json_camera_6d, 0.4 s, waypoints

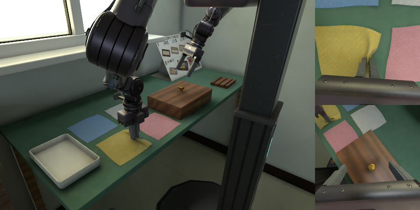R 124 -167 993, -44 86 27, -32 -43 85, 110. L -88 120 798, 0 89 45, 71 -32 62, 7. Base. Camera 482, 0 -89 -45
{"right": {"position": [0.124, -0.167, 0.993], "rotation": [-0.839, -0.288, -0.462, -0.319, -0.427, 0.846], "gripper": 0.110}, "left": {"position": [-0.088, 0.120, 0.798], "rotation": [-0.699, -0.321, 0.639, 0.715, -0.316, 0.624], "gripper": 0.007}, "base": [0.000, 0.000, 0.000]}

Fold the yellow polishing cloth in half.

{"right": {"position": [0.124, -0.167, 0.993], "rotation": [-0.839, -0.286, -0.462, -0.319, -0.428, 0.846], "gripper": 0.110}, "left": {"position": [-0.099, 0.108, 0.779], "rotation": [-0.699, -0.320, 0.639, 0.715, -0.315, 0.624], "gripper": 0.006}, "base": [0.000, 0.000, 0.000]}
